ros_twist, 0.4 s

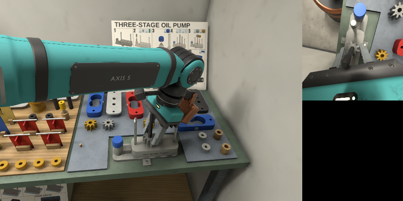R 626 -74 68, -33 8 -94, 24 97 0, 40. Camera 337 -333 512, 57 53 -63, 71 -70 5

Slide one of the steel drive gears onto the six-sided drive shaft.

twist: {linear: {x: 0.000, y: 0.000, z: -0.002}, angular: {x: 0.00, y: 0.00, z: 0.00}}
gripper: {position: 0.055}
